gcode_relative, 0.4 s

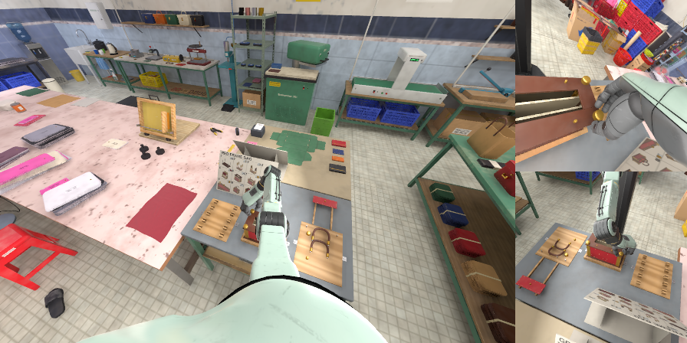R 577 264 154, 0 0 -100, -74 67 0, 29, tips 19 32 148, 31 80 150, 8 80 149, -13 48 79. Base. Head 23 46. Camera 104 31 1011, 64 27 -72, 39 -92 0

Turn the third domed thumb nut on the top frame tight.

G91 G1 X-0.2 Y0.0 Z1.3 A0.3 B0.1 C-2.2 S19.6
M100 (thumb) 0.8 5.0 0.0
M100 (index) -0.2 -5.5 -0.2
M100 (middle) 0.0 -5.5 0.0
